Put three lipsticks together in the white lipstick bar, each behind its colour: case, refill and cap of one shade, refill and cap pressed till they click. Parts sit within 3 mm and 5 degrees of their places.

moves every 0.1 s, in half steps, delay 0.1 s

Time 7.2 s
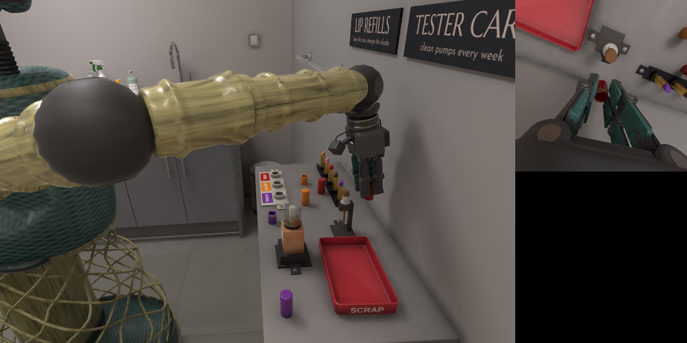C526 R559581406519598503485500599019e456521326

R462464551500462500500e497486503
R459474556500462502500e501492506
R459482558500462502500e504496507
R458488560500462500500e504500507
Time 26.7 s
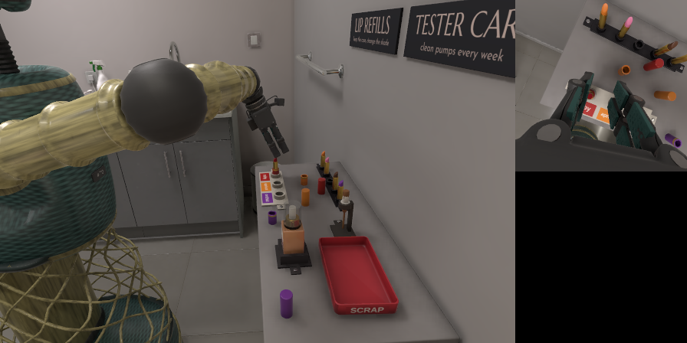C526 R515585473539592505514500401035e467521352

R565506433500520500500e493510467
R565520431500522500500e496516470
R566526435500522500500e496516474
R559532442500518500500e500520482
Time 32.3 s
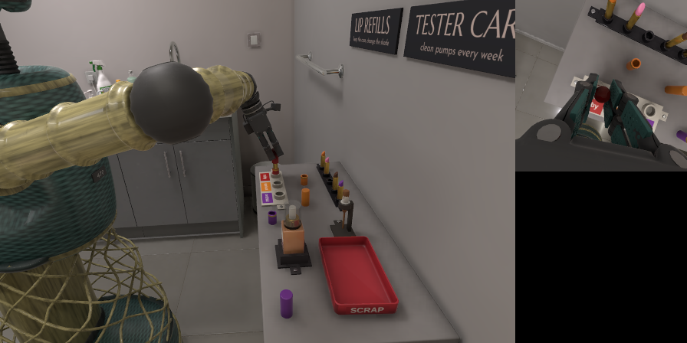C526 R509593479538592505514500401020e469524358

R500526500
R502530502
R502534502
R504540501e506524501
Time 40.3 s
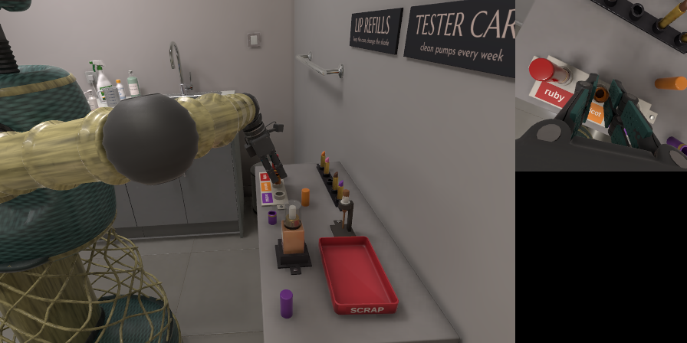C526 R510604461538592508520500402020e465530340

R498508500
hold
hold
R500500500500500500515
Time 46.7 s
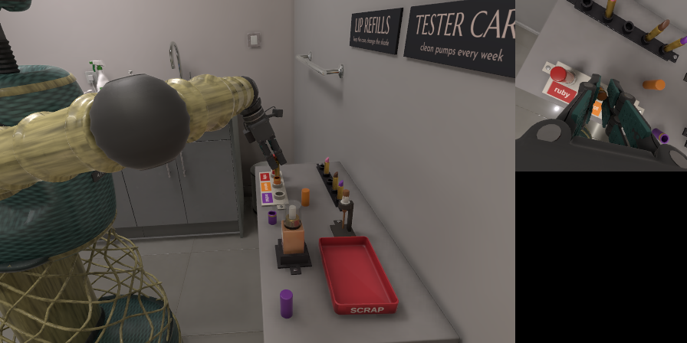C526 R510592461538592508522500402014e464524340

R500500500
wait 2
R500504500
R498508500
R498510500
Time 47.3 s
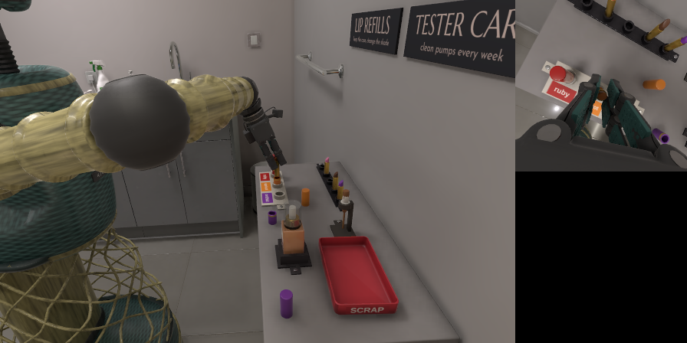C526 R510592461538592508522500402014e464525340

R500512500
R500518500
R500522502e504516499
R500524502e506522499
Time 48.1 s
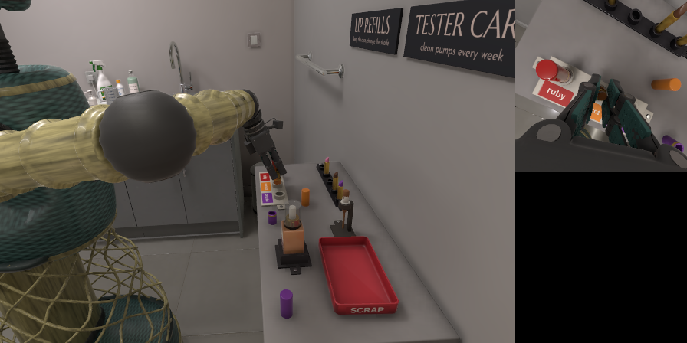C526 R510600461539592509522500402014e465529340

R504544501e507528505
R504546501e507528503
hold
hold
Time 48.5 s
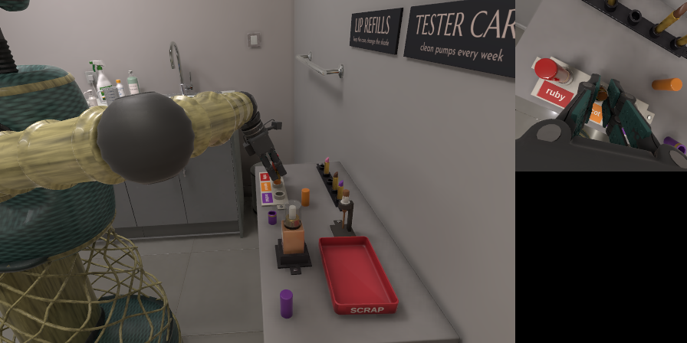C526 R510601461540591509522500402015e465530340

hold
R502522502
R502508502
R500498500
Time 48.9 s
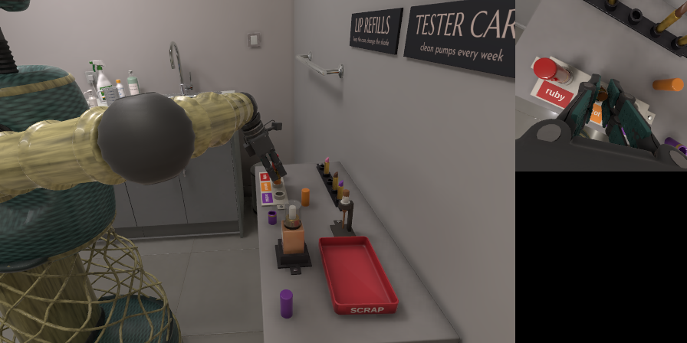C526 R510601461539591509522500402014e465529340

R498490500e500500500
R498488500
R498492500
hold
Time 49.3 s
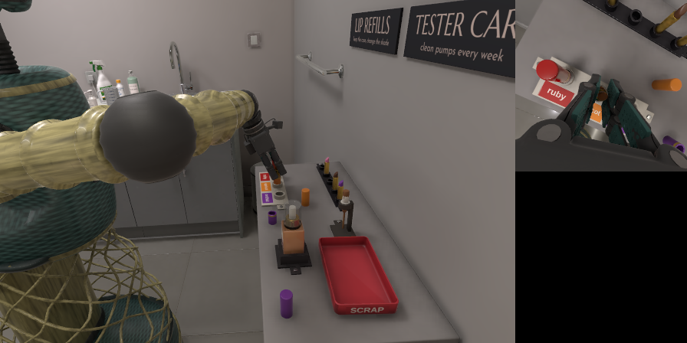C526 R510600461539592509522500402014e465529340

hold
hold
R498504500
R498508500
R498510500
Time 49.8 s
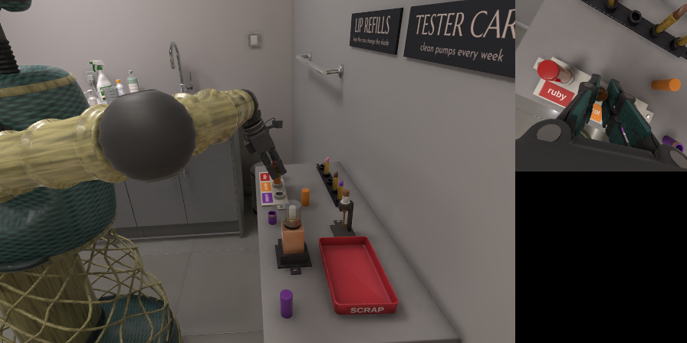C526 R510600461539592509522500402014e465529340

R498506500500500502521
hold
hold
hold
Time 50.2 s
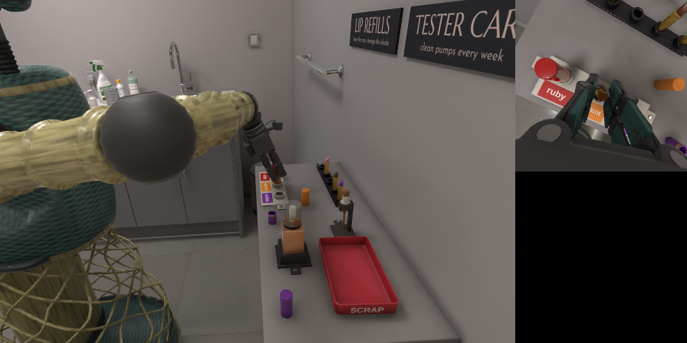C526 R509601461538592509522500402036e465529340

R502502500
hold
R500500500
hold
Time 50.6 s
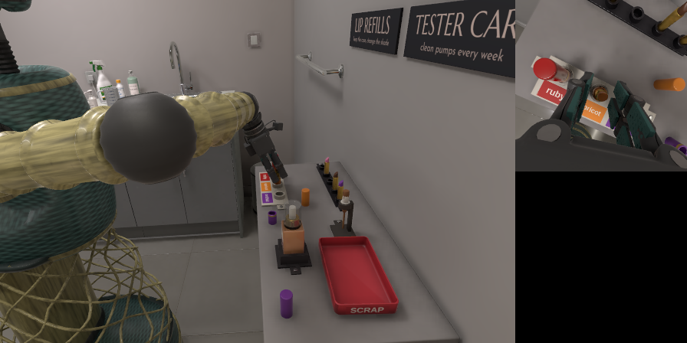C526 R510602461538592509522500402035e465529340

hold
R500482500
R500460500e494480499
R501434496500502500500e491472496
R506422489500504500500e486464491
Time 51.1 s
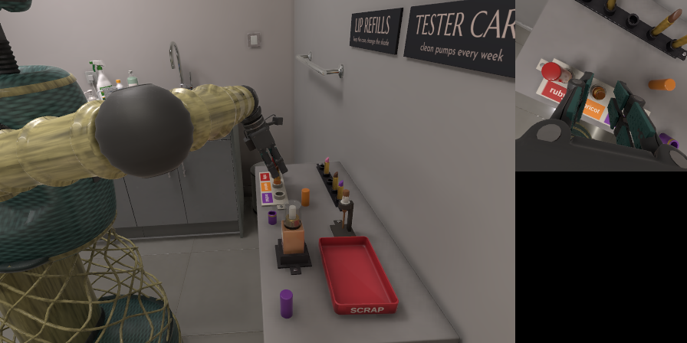C526 R510594461538592508521500402035e464526339

R518438468500506500500e482474475
R525474445498506502500e481494459
R537504424498506502500e478508445
R541526417500506502500e477520440
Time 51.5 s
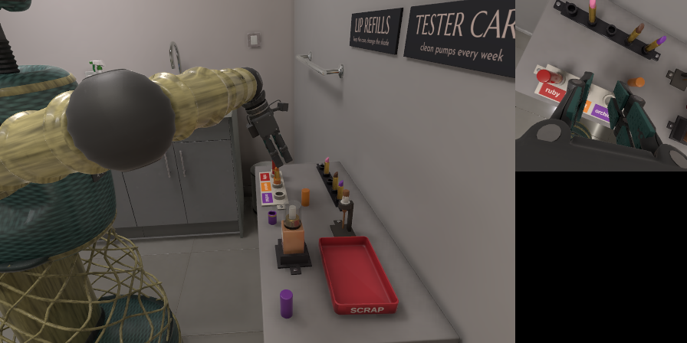C526 R515586450537592506517500401035e459523331

R540534420500506500500e480528447
R534534431498506500500e482524453
R525528454e490520472
R517520474e495512485
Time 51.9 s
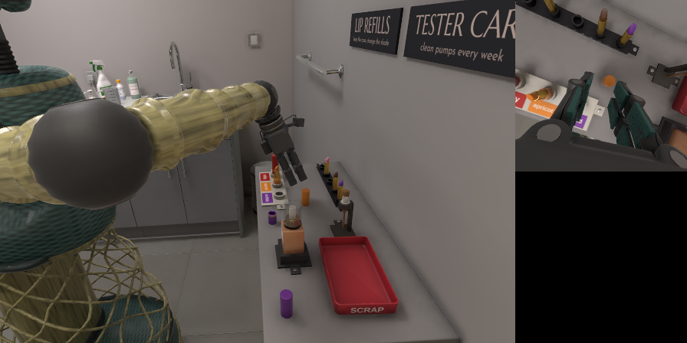C526 R522593435537593505514500401035e456528322

R508512490
R503506497
hold
R500502502
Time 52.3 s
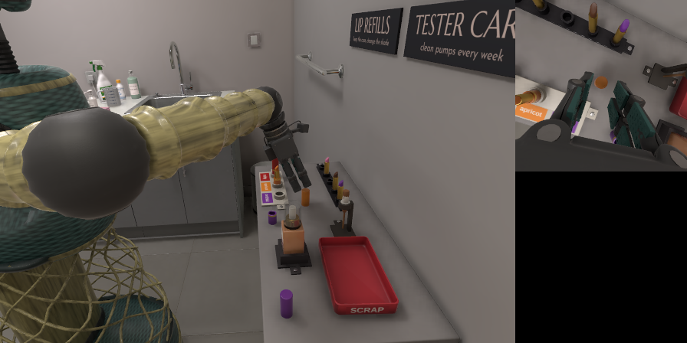C526 R524595434537593505513500401035e456529321

hold
hold
R504510501
R509520502
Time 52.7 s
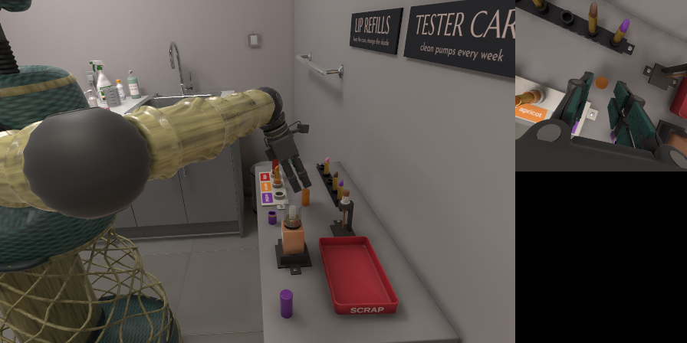C526 R524596434537593505513499401035e456529321

R511532504
R513536503e510524506
R513532501
R511526502
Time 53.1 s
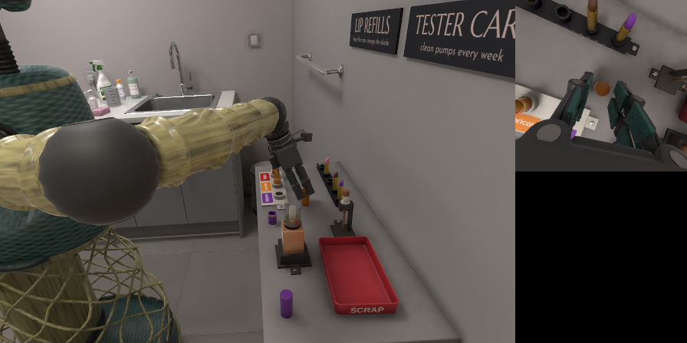C526 R527603434537593504513499401035e458533323

R507518503
R502510502
hold
hold
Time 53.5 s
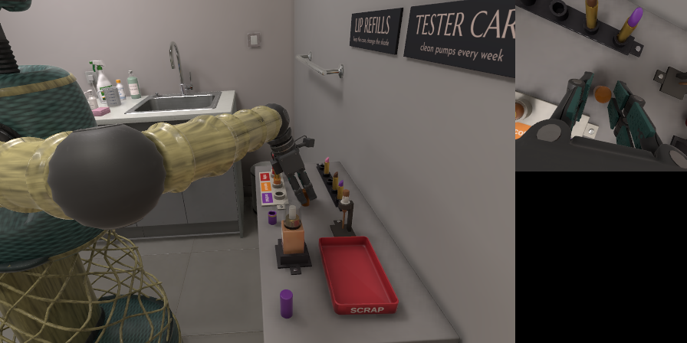C526 R528606435537593505513500401035e458534323

R500500500500500500464
hold
hold
hold
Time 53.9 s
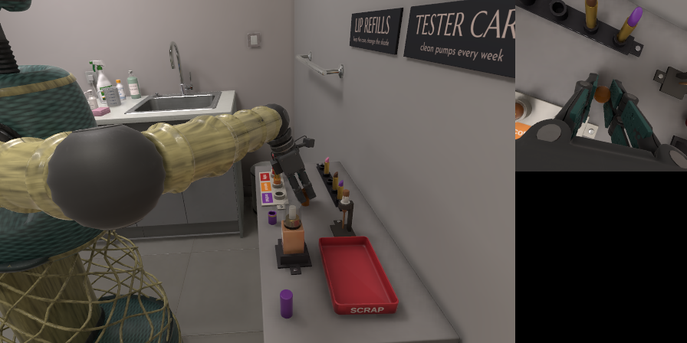C526 R528606434537593505513500401020e458534323

hold
hold
R499482504
R492462512e498486502
R476444532500498500500e501474512
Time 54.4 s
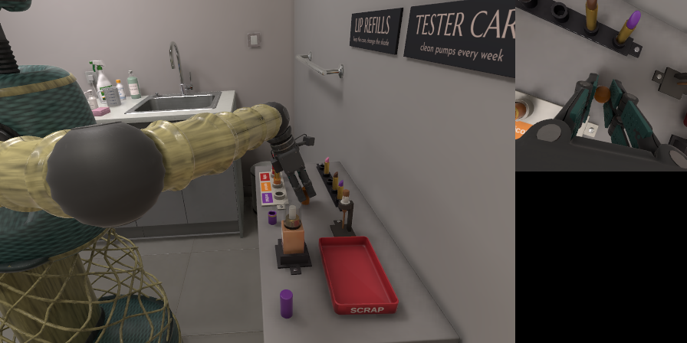C526 R527602435537593505513500401020e458532324

R462438553500496500500e506464527
R454438569500496500500e511462541
R447448577500496500500e514466548
R449456575500496500500e515468550
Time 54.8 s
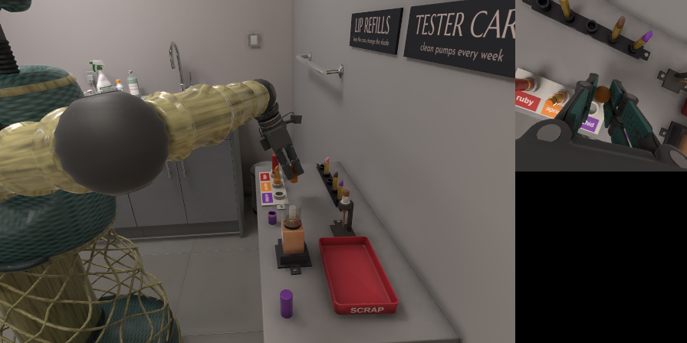C526 R518589449537593506516500401020e460525331

R453464567500496502500e512470546
R464476551e510482535
R478488531500498500500
R489500515
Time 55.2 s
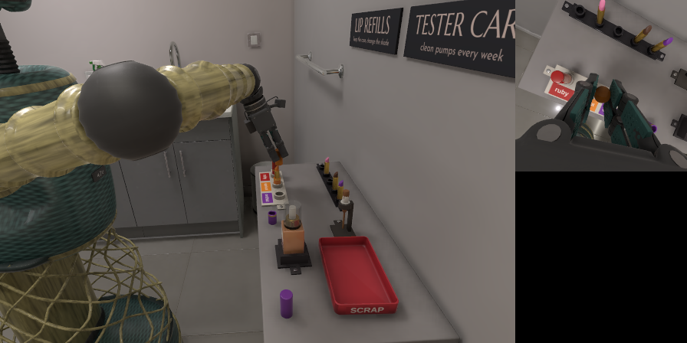C526 R510584460537593506518500402020e462520339

R495504507
hold
hold
hold
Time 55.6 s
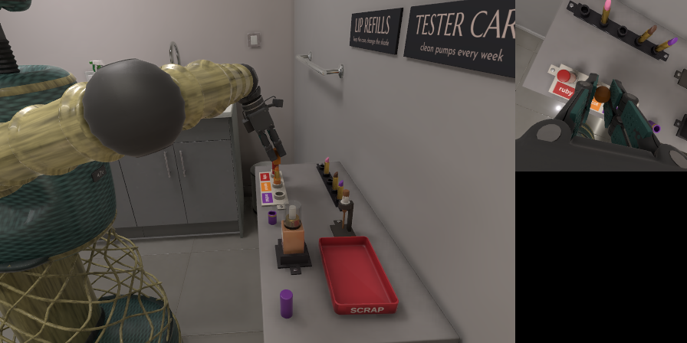C526 R509584461537593507519500402020e463520340

R500504500
R498510500
R498518500
R500524500e504516499
R500524502e506520499
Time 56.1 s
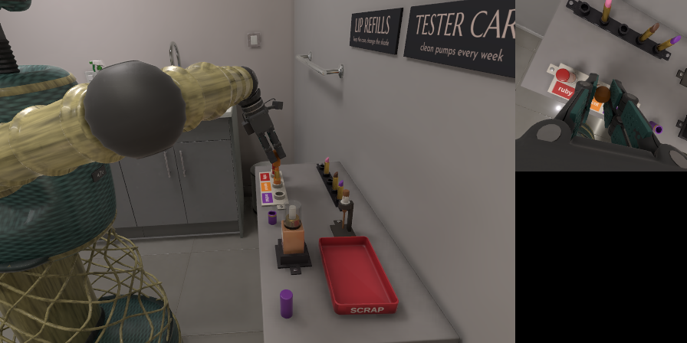C526 R509587461537593507519500402020e463522340

R500524502
R500524500
R498528500
R500528500
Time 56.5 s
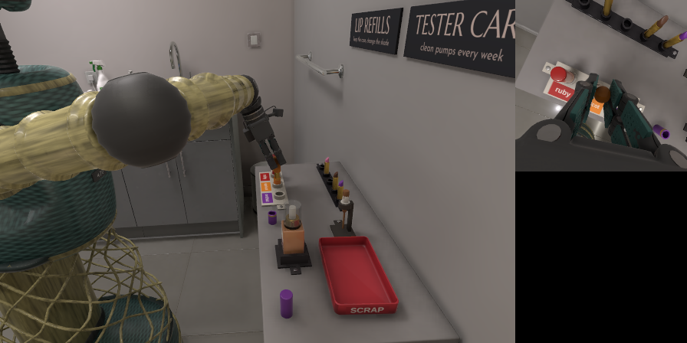C526 R509593461537593507518500402020e464525340

R500526500e504516499
R502528502e506522499
R502532502
R504540501
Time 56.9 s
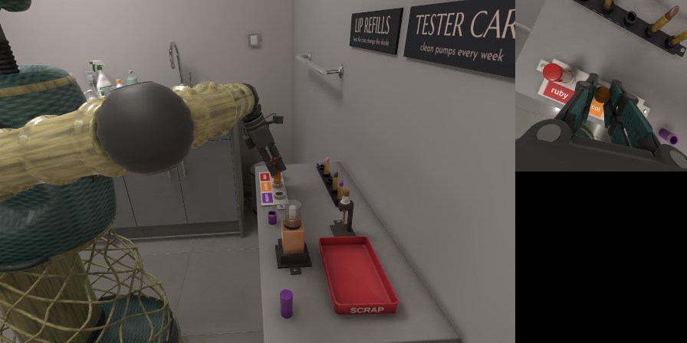C526 R509596461537593507519500402020e465527341

R504544501
R504546501
hold
hold
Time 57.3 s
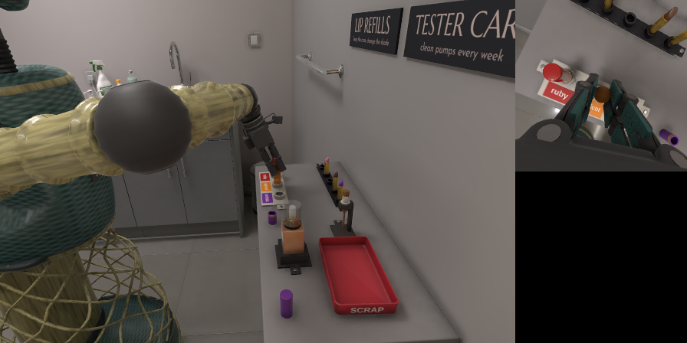C526 R509597461538592507518500402020e465526341

R504528501
R502512502e502508500
R500500500e500502500
R498492500e500500498
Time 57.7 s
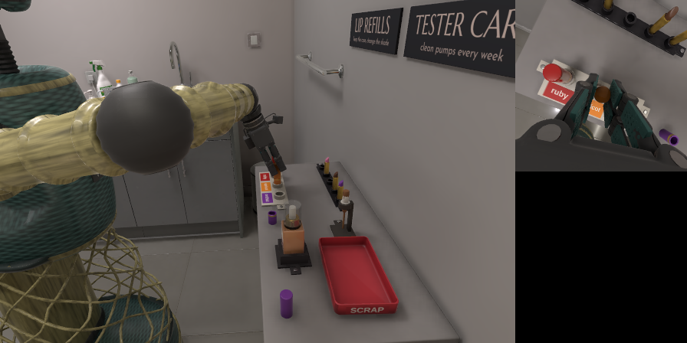C526 R509596461537593507519500402020e464526340

R498488500e498492500
Re498490500
R498494500
hold
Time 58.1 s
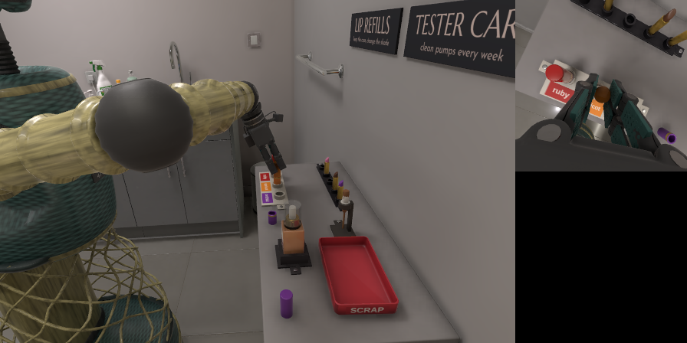C526 R509595461537593507519500402020e464525340

hold
hold
R500504500
R500510500
R500510500
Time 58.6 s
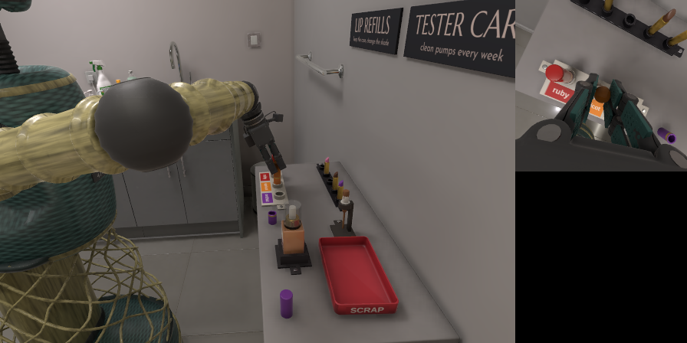C526 R509596461537593507519500402020e464526341

R498506500500500500515
hold
hold
hold
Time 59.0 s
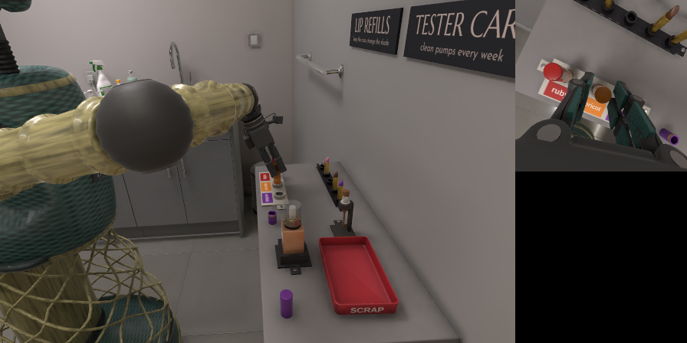C526 R509597461537593507519500402035e464526341

hold
R500500500
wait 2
R500482500e500500498
R500462500
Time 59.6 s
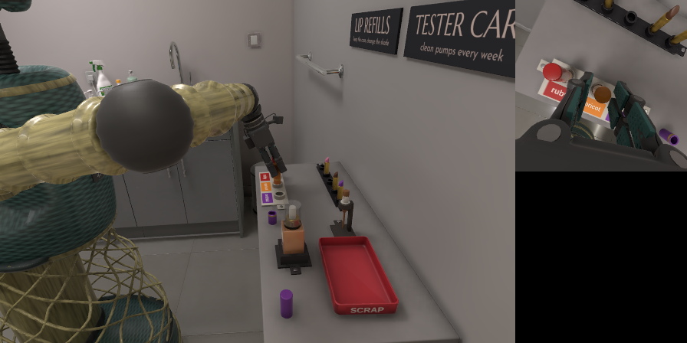C526 R509595461537593507519500402035e464526340

R498440492
R497428484500502500500e483464485
R493438467500504502500e479476470
R491462447498504502500e475488452
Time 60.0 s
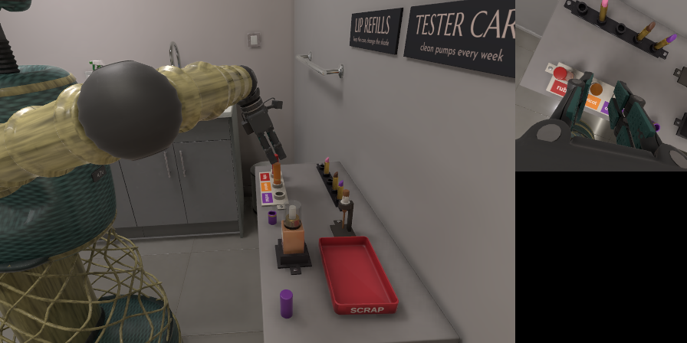C526 R508582457537593507517500401035e461519336

R488492427498504502500e470498435
R485512413500504502500e463510424
R482530410500504502500e463522422
R482542410498506502500e463528422
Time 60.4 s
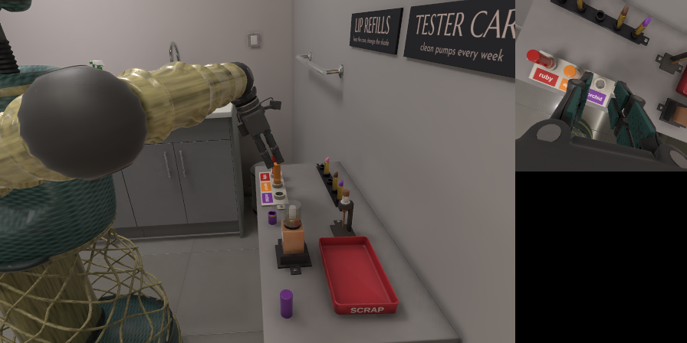C526 R505583440536593506514500401035e453521321

R485548413498506502500e462530426
R484548416e458530429
R485546421500504502500e460530437
R488542433500504502500e464526448
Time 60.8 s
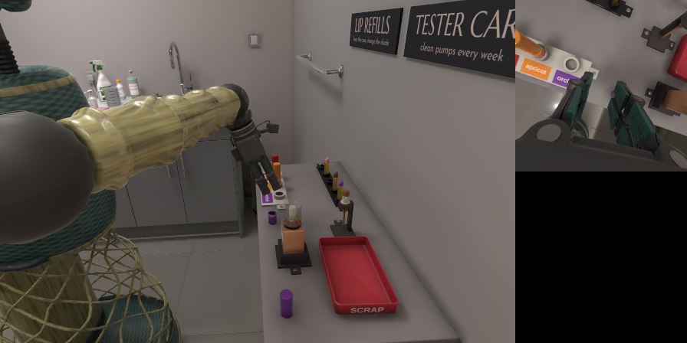C526 R502594421535594504511501401035e444528305

R494532454e477520468
R496522474498502500500
R500512490
R501508496
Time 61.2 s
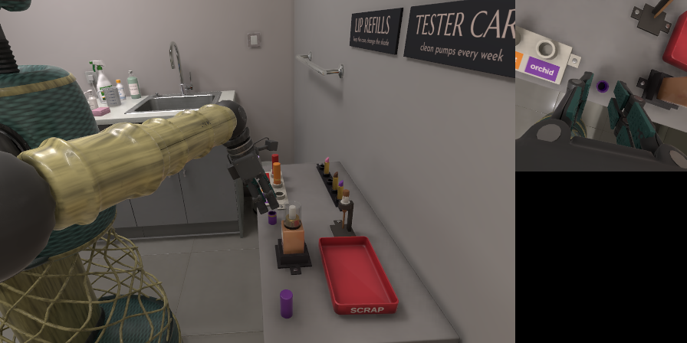C526 R501599414535594503509500400035e441531300

hold
hold
hold
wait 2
R504510501
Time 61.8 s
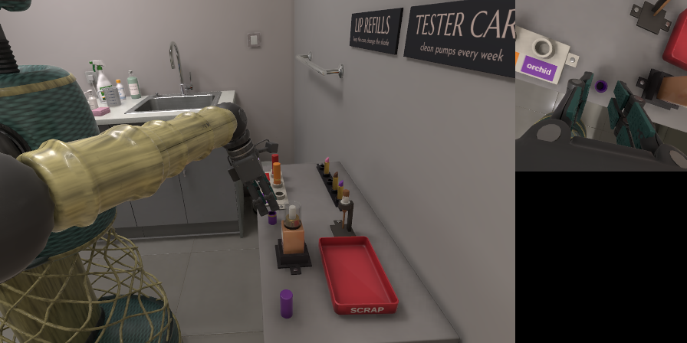C526 R501599414535594503509500400035e440531300

R509522502
R513530501
R512528499e507520503
R506520501
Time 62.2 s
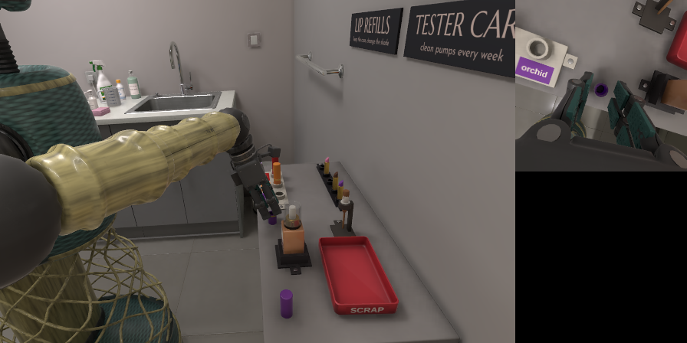C526 R503604414535594503509500400035e442534301

R502512502
hold
R500500502
R500500502500500500464
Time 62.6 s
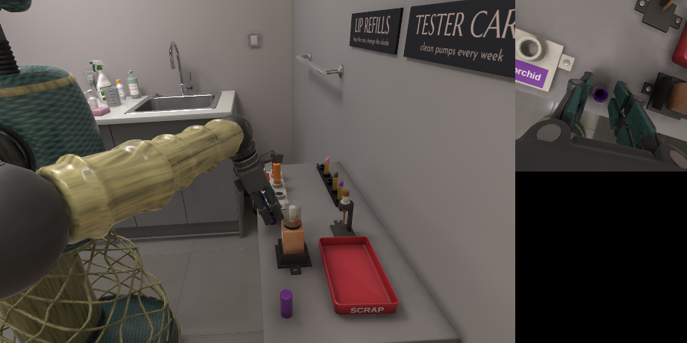C526 R504607414535594503509500400035e442535301

hold
hold
hold
hold
